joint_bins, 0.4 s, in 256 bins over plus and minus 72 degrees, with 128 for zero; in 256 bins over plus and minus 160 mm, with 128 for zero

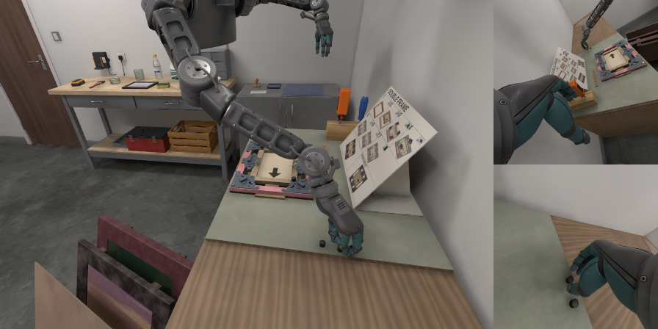R joints 46 33 -59 40 31 -37 54, 670 -446 879, 0 0 -100, 87 -49 0, 26, tips 15 26 125, 23 67 126, 6 67 125, -10 40 66. L joints 61 106 -72 123 120 -50 -51, 376 399 1196, 1 0 -100, -57 82 -1, 80, tips 14 0 125, 23 -94 126, 6 -94 125, -10 -40 66. Torso joints 551. Base. Camera 691 -943 1392, -42 75 -52, 88 47 -5

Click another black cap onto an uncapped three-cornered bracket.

129 124 128 121 128 132 126 70 128 128 128 128 128 128 128 128 128 128 128 128 128 128 128 128 128 128 128 212 128 128 128 128 128 128 128 128 128 128 128 128 128 128 128 128
